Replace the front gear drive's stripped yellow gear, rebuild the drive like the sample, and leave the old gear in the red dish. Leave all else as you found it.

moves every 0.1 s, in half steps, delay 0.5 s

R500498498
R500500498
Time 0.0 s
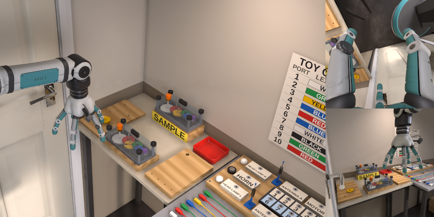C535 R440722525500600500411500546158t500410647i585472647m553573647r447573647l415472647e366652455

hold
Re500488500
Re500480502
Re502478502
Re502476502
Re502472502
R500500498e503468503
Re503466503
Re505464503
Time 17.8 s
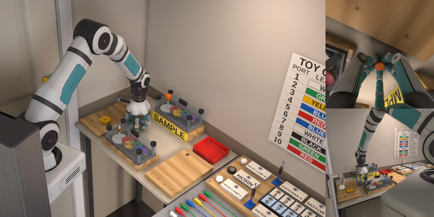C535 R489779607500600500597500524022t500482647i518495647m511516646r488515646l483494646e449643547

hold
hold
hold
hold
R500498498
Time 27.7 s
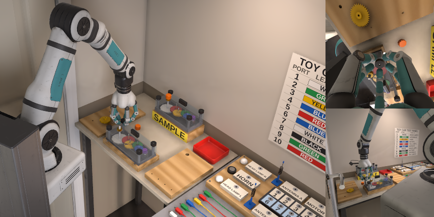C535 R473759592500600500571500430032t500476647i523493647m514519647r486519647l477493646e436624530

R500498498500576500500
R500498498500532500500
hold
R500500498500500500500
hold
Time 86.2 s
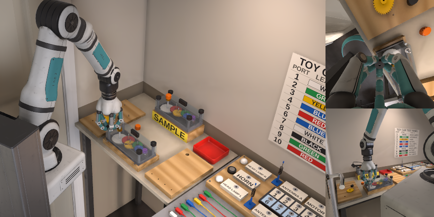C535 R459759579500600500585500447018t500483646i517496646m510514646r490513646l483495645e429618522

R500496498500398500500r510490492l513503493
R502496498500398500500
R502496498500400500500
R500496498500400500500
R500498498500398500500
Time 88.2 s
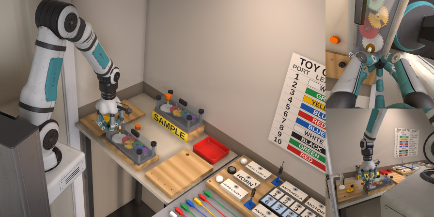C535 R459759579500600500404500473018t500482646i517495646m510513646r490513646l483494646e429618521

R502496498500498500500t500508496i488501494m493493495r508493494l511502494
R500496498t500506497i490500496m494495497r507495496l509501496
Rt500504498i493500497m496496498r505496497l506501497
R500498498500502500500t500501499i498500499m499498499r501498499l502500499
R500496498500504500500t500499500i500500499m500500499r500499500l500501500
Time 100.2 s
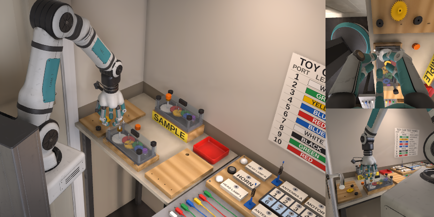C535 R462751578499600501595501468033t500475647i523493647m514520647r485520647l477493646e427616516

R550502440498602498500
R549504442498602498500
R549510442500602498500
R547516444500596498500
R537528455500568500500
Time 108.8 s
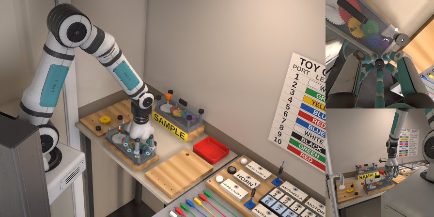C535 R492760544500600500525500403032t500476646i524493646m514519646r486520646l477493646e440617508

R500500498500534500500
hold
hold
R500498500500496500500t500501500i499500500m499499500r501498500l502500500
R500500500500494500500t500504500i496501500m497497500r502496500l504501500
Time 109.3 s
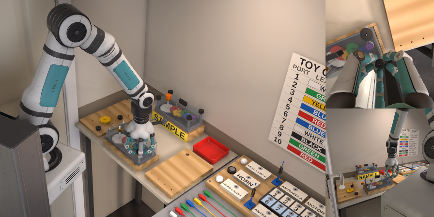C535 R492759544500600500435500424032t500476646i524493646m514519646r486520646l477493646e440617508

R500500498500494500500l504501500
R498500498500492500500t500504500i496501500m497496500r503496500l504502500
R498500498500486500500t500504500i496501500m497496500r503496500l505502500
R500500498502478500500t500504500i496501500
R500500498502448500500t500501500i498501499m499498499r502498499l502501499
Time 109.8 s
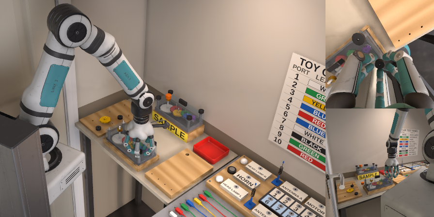C535 R492759544500600500430500429032t500476646i524493646m514519646r486519647l477493646e440617508

R500500498500416500500t500505497i493502496m496493495r506493495l507502495
R500500498500400500500t500509494i488504492m493488492r509488491l513504492
R500498500500398500500t500510494i487504492m492488492r510488491l513504492
R500498500500400500500i488504493
R500498500500400500500l512504493
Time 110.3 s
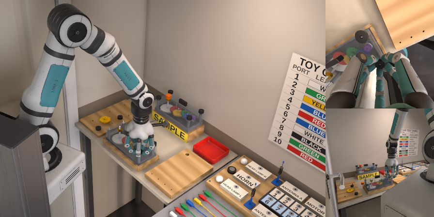C535 R492760544500600500439500421021t500481647i519494647m511515647r489515647l483495647e440617508

R502496500502400500500
R500496500502398500500
R500498498500398500500
R500498498500400500500
R500498500500400500500
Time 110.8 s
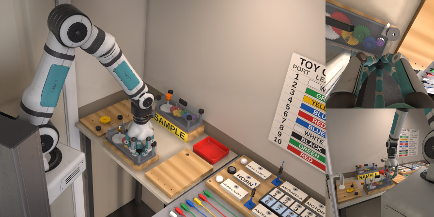C535 R492760544500600500523500403019t500482646i517494645m510514646r489514646l484495645e440617508

R500496500500398500500
R500496500500398500500
R500498498500400500500
R500498498500400500500
R500498498500400500500
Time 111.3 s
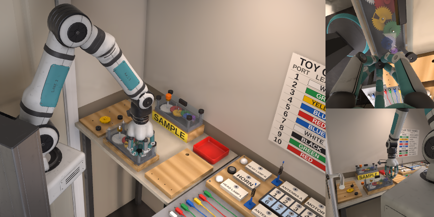C535 R492760544500600500593500464019t500482646i517494645m510514646r489514646l484495645e440617508

R500496498500400502500
R500496498500398502500
R500498498500398500500
R500498498500400500500
R498496498500400500500
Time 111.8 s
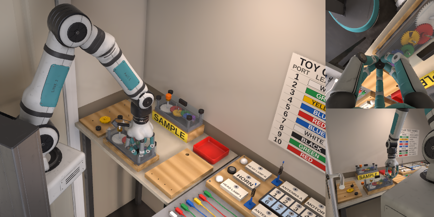C535 R492760544500600500583500556019t500482646i517494645m510514646r489514646l484495645e440617508

R500496498500398500500
R500496498500398500500
R500496498500400500500
R500496498502400500500
R500498498502398500500
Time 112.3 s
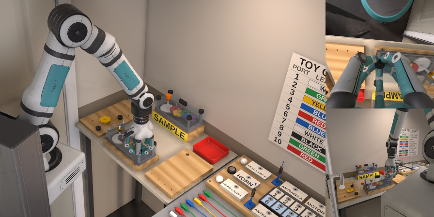C535 R492760544500600500491500600019t500482646i517494645m510514646r489514646l484495645e440617508

R500498498500398500500i489505494m493488493l511504494
R500496498500400500500
R500496498500400500500
R500496498500408498500
R500496498500446498500
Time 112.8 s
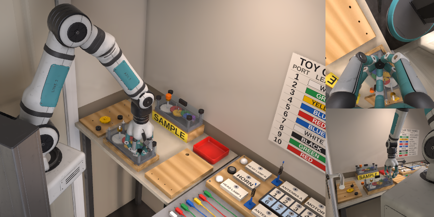C535 R492760544500600500413500549019t500482646i517494645m510514646r489514646l484495645e440617508

R500496498500484500500
hold
hold
Rt500507496i492503496m495491495r507492494l508502496
R500498498502504500500t500502499i498501499m499497499r502498499l502501499
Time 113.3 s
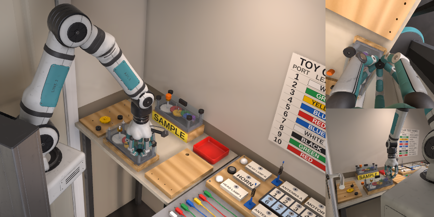C535 R492760544500600500405500468019t500482646i517494645m510514646r489514646l484495646e440617508

R500498498502506500500t500499500i501500500m500501500r500501500l499500500
R500496498500516500500
R500498498500550500500t500499500i501500500m500501500r499500500
R500498498500584500500t500499500r499500500l500499500
R500498498500600500500t500497500i503499500m502503500r498502500l497498500
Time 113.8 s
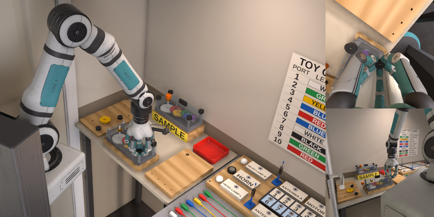C535 R492760544500600500407500462020t500482646i518494646m510514646r489514646l484495646e440617508

R500498498500604500500m502503499l497498499
R500500498500604500500i502500500l498499499
R500500498500604500500t500498500i501500500m502502500r498503500l497499500
R500498500500604500500i501500501l498499501
R500498500500604500500m501501501r499502500l498499501
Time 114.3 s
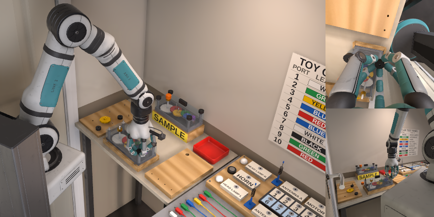C535 R492759544500600500402500517024t500479646i519493646m512516647r488516647l481494646e440617508

R500498498500604500500t500499501i501500500
R500498498500604500500i501500500
R500498498500604500500
R500498498500602500500
R500500498500602500500
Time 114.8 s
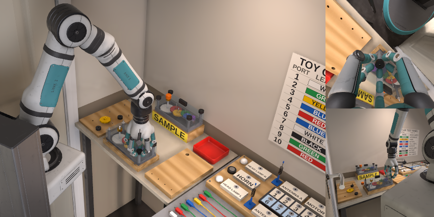C535 R492759544500600500461500592032t500476646i522493647m514519646r486519647l478493646e440617508

R500500498500604500500
R500498498500604500500
R500498500502604500500
R500498500502604500500
R500498498500604500500
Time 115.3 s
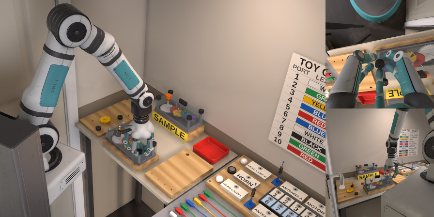C535 R492759544500600499556501583033t500476647i523493647m514520647r486520647l477493646e440617508

R500498498500604500500
R500498498500604500500
R500498498500604500500
R500498498500604500500
R500498498500602500500
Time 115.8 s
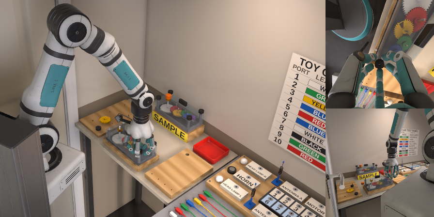C535 R492759544500600500600500508033t500476647i523493647m514520647r486520647l477493646e440617508

R500498498500602500500
R498500498500604500500
R498500498500604500500
R500498500500604498500
R500498500500604498500
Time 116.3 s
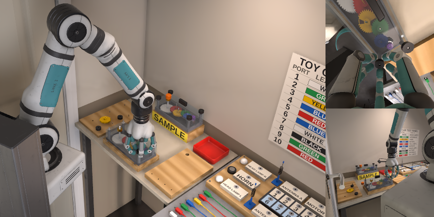C535 R492759544499600500553500415033t500476647i523493647m514520647r486520647l477493646e440617508

R500498498500602500500
R500498498500576500500
R500498498500534500500
hold
hold
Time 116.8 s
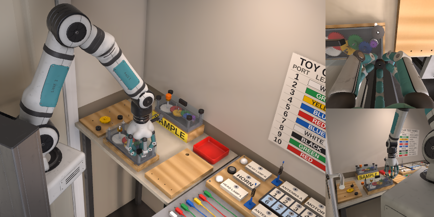C535 R492759544500600500458500409033t500476647i523493647m514520647r486520647l477493646e439617508

R500500498500498500500t500503500i498500500m499498500r501498500l501500500
R500500498500496500500t500506500i495501500m497496500r503496500l504501500
R500500498500494500500m497496500
R500500500502490500500t500506500i495502500m497496500r503496500l504502500
R500502500502486500500i496502500m497496500r503496500l504502500
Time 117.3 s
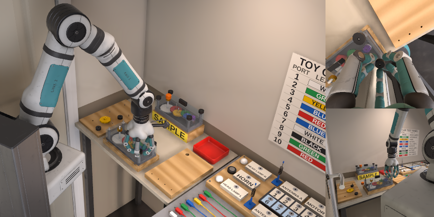C535 R492759544500600500429500429033t500476647i523493647m514520647r486520647l477493646e439617508

R500500498500478500500t500502499i498501499m498498499r501498499l501501499
R500500498500446500500t500504497i493502496m496494496r504495496l505501497
R500500498500416500500t500506496i490502494m495492494r507493494l508503495
R498500498500402500500t500507496i489502494m494491494r508492494l509503495
R498498498500398500500t500509495i488503493m493490493r509491493l511504494
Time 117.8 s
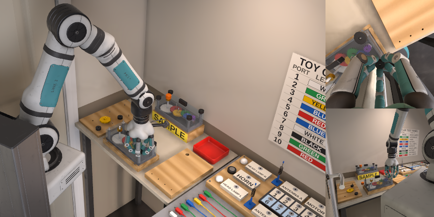C535 R492759544500600501435500424021t500483647i518494647m511516647r489515647l482494647e440617508

R500498498500400500500t500510494i486503492m492488492r510490492l512505493
R500498498500400500500t500510495
R500498498500398500500
R500498498500398500500t500509495m492489493r509490493
R500498498500400500500
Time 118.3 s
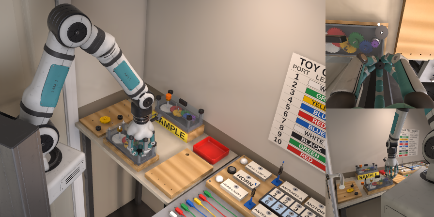C535 R492760544500600500495500400019t500483646i517495646m510514646r489514646l483494645e440617508

R502498498500398500500
R502496500500396500500
R500496500500396500500
R500498498500394500500
R500498498500394502500
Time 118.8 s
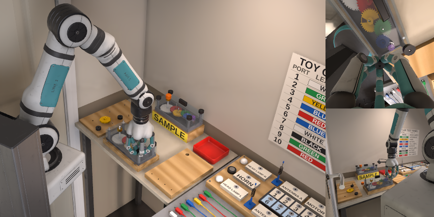C535 R492760544500600500579500439018t500483646i517495646m510514646r489514646l483495645e440617508

R500498498500394502500
R500498500500396500500i486502493r510490493
R500496500500398500500
R500496500500398500500
R500498498500398500500
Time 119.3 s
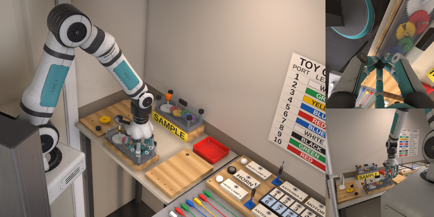C535 R492760544500600500594500534018t500483646i517495646m510514646r489514646l483495645e440617508

R500498498502398500500
R500498498502400500500
R500496500500400500500
R500496500500398500500
R500498498500398500500
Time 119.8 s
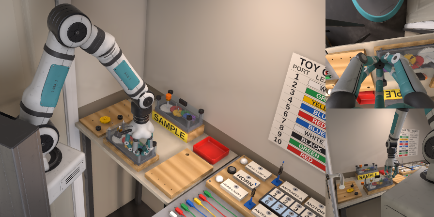C535 R492760544500600499514501599018t500483646i517494646m511514646r489514646l483495645e440617508

R500498498500400498500
R500498498500400500500
R500496498500400500500
R500496498500400500500i486502492m491490493l512503494
R500498498502398500500
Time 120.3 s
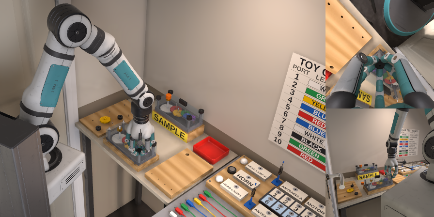C535 R492760544500600500433500574018t500483646i517494646m511514646r490514646l483495645e440617508

R500498498502418500500
R500496498500460500500
hold
R500498498500498500500t500506497i490500495m494493495r507494495l508503496
hold
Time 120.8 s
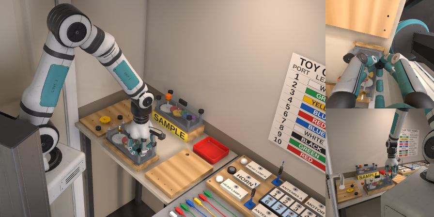C535 R492760544500600500402500478018t500483646i516494646m510514646r490514646l483494645e440617508

hold
R500498498500502500500t500504499i494500498m497496498r504496498l504501498
R500498498500504500500t500501500i499500500m500499500r500499500l501500500
R500498498500508500500t500500499i501500500m500501500r500501500l500499500
R500498498500516500500t500499499l500500499
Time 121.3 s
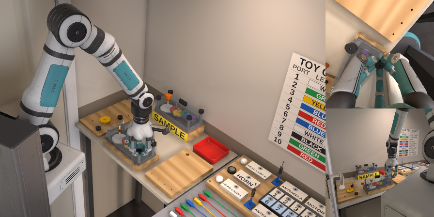C535 R492760544500600500408500460019t500483646i517494646m510514646r489514646l483494645e440617508

R500498498500548500500i501500499m500501499r500501499l499500499
R500498498500584500500t500499500r499501500
R498498498500602500500t500496500i504499500m502503500r497503500l496499500
R498498500500604500500t500496500m502503500r497503500l497499500
R500498500500604500500r498502500l498499501
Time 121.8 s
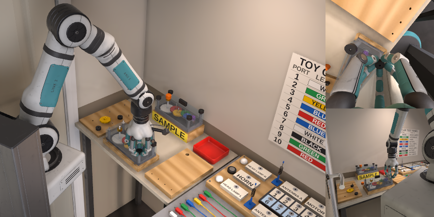C535 R492759544500600500406500467022t500482646i518494646m512515646r489516646l481494646e440617508

R500500498500604500500t500498500
R500500498500604500500i502500500l499500501
R500498498500604500500r500501500
R500498498500604500500m501501500l499500500
R500498498500604500500
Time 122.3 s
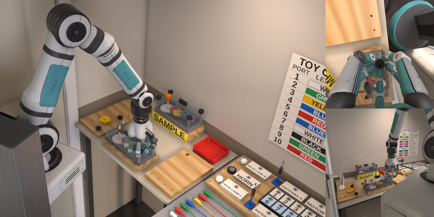C535 R492759544500600500416500555030t500477646i521493646m513518646r486519646l478493645e439617508

R500498498500602500500m500501501
R500498498500602500500
R500498498500604500500
R500498500500604500500
R500500500500604500500
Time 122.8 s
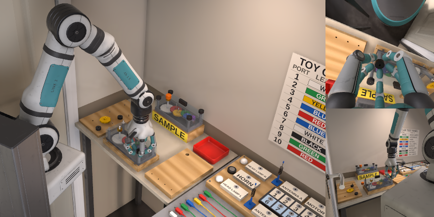C535 R492759544500600500490500600032t500476646i523493646m514519646r486520646l477493646e439617508

R500500498500604500500
R500498498502604500500
R500498498502604500500
R500498498500604500500
R500498498500604500500
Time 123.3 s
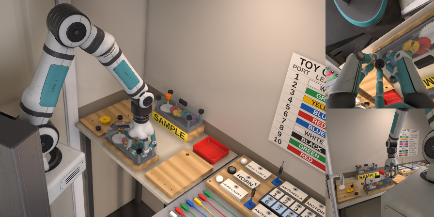C535 R492759544500600499584501555032t500476646i523493646m514520647r486520646l477493646e440617508

R500498498500602500500
R500498498500602500500
R500500498500604500500
R500500498500604500500
R500498498500604500500
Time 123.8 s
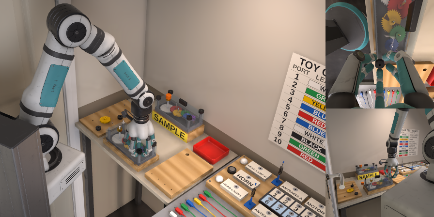C535 R492759544500600500595500468032t500476646i523493646m514520647r486520646l477493646e440617508

R500498500500604500500
R500498500500604500500
R500498498500604500500
R500498498500602498500
R498498498500576498500
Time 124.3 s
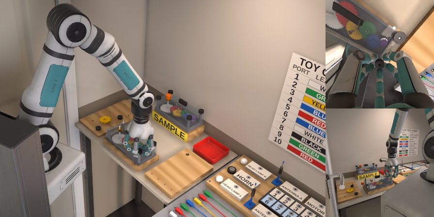C535 R492759543500600500526500403032t500476646i523493646m514520647r486520646l477493646e440617508

R498498498500534500500
R500500498
hold
hold
hold
